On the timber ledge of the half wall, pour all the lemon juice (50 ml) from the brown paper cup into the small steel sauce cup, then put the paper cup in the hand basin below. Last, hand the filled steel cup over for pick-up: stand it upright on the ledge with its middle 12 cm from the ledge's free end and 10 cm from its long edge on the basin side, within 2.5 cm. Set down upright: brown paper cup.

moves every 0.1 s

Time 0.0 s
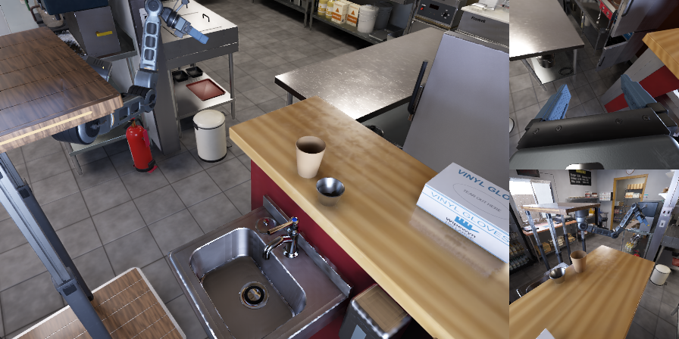C542 R451645614583555495518463409094e384686570

R500498498
R501497494
R504495488501501500500e493499502
R508492481502502501500e486497504
R511490475502503501500e489496504
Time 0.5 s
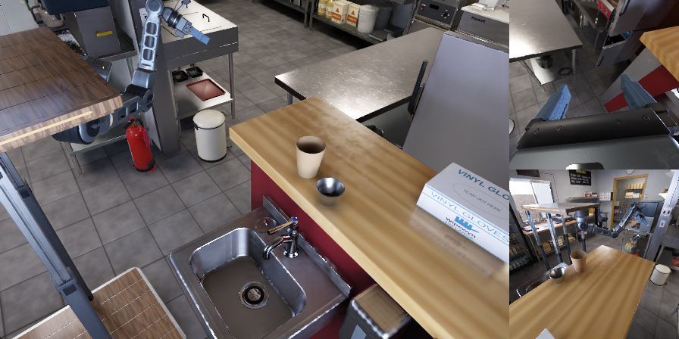C542 R453643609583556494517465408094e381686571

R515488466502504501500e496496502
R519486458502505501500e500494502
R520485455503505502500e500491503
R520486456503505502500e500490503
R518486458503505501500e499486504
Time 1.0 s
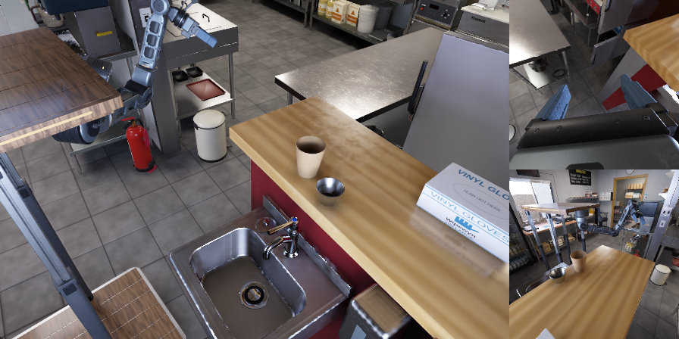C542 R463636588580559490510470405094e380682572

R517487461502505501500e500485504
R516488462502504501500e501484504
R516488463502504501500e501483504
R516488463502504501500e498478505
R516489464502504501500e504480503
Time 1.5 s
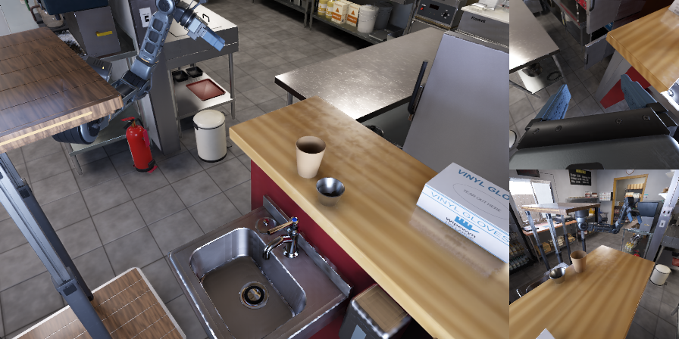C542 R472631568578561487504474403094e380672575

R515490464502504501500
R516490464502504501500e522490497
R516489464503504501500e527491495
R516489464503504501500e531490493
R515490464502504502500e531490492
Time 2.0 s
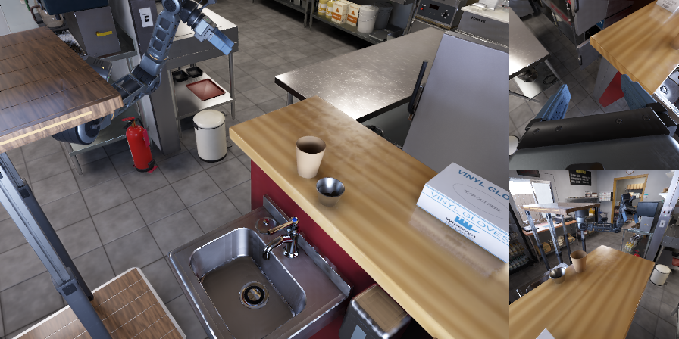C542 R481626550575564484497479402094e391666573

R516490464502504502500e526489493
R515491466502504501500
R514492468502504501500e514485496
R512492470502503501500e513485496
R512492470502503501500e516485494
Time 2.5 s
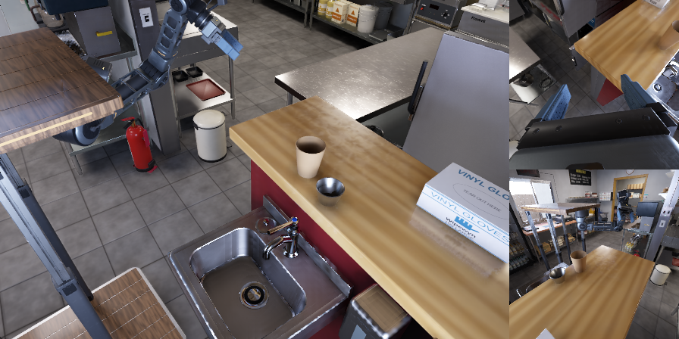C542 R488623533572567482492482402094e402658570

R514492468502504501500e514482495
R515492466502504501500
R515494465502504501500e513477493
R516493464502504501500e515477491
R515492464502504501500e520482488
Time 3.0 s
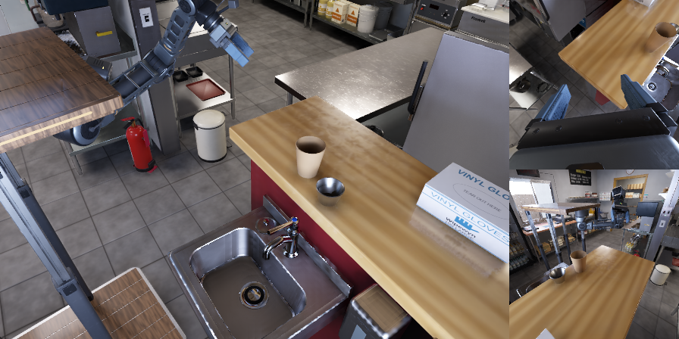C542 R497619515569569479485486402094e409647566

R516493463502504501500
R516495462503504501500
R517495461503504501500
R519495457503504501500
R521496453503505501500e531486473
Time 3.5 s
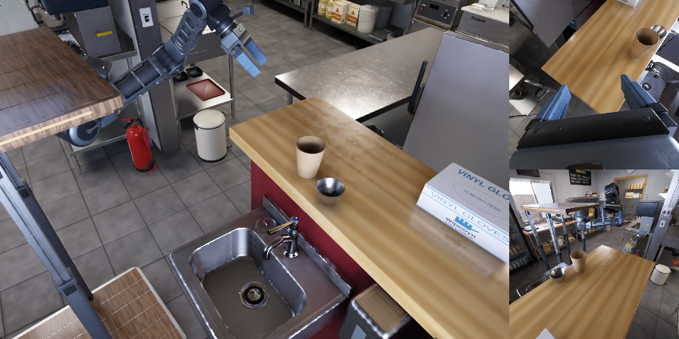C542 R507617494566572478478490403094e423638557

R522498449503506502500e533487469
R523500448503506502500e532487467
R523501448503505501500e529488467
R523503448503505501500e528490465
R522505449503505502500e527492463
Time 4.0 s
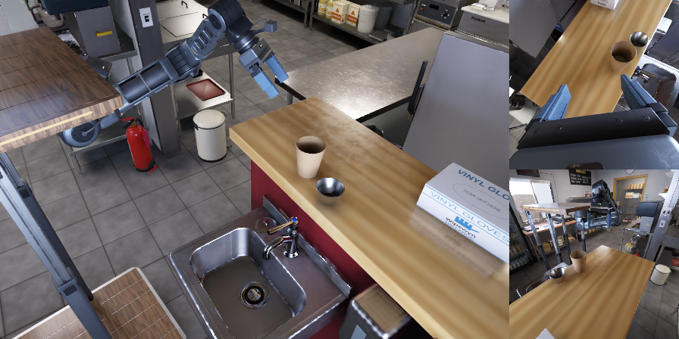C542 R520619466561576475468495405094e439631539

R522507449503506502500
R522509450503506501500
R522512451503505501500
R519514457503505501500
R515515464503504501500
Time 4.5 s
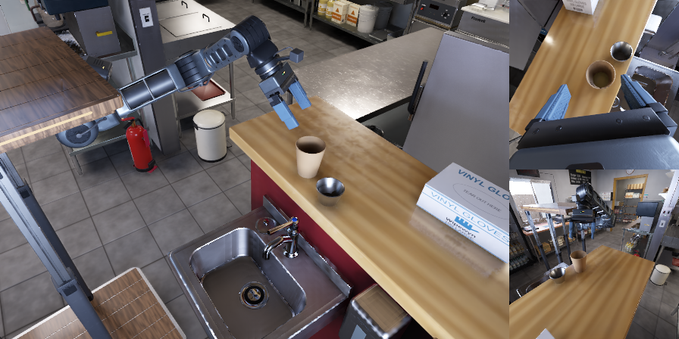C542 R531626442555579474459499409094e451628518

R510514475502503501500
R505510484501502500500
R502505493
R499500497500501500500
hold
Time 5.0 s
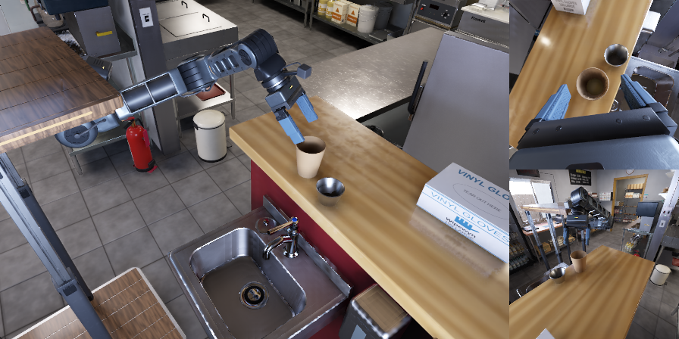C542 R534630436554580474456500410094e454629512

hold
R499498500
hold
hold
R497497500
hold
R498497500
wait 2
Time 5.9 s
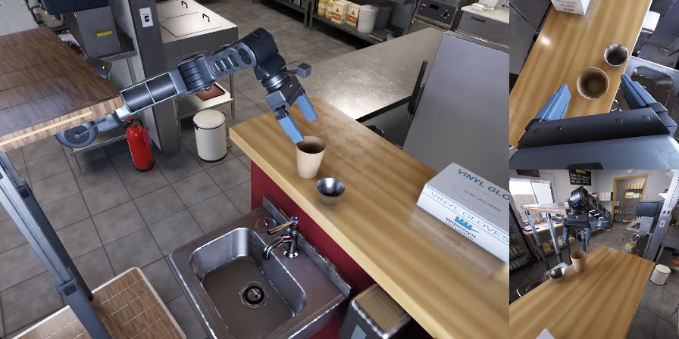C542 R534630436554580474456500410094e454628512

R500501499
R501505500
R504512500e503512500
R506517501
R507522500
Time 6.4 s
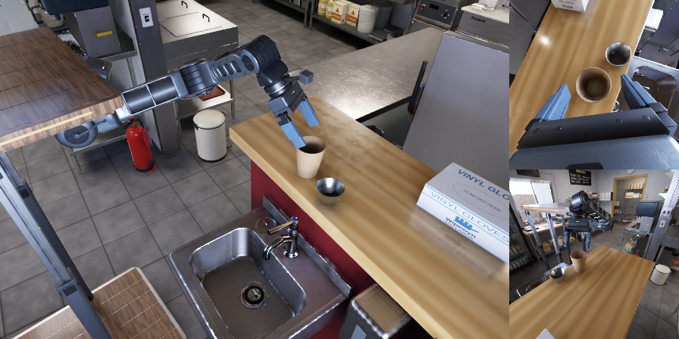C542 R536635436554580474456500410094e455633512

R506522500
R505519499
R503513498
R501509498
R501507499
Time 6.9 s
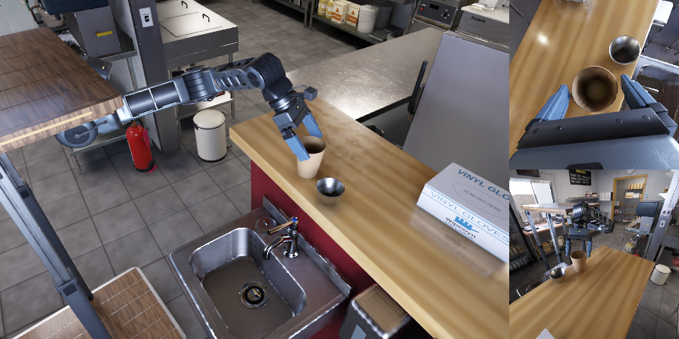C542 R539645435554580474456500410094e456638513

hold
hold
R498498499500500499497
hold
R499498500500500500500
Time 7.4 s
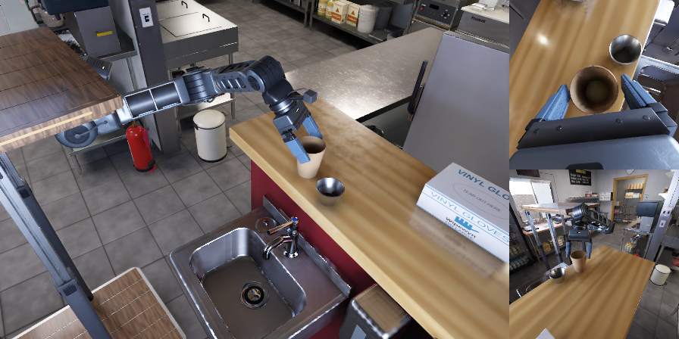C542 R539646435554580474456500410094e456639513

hold
R498498500500500500497
hold
R499498500500500500497
R499498499
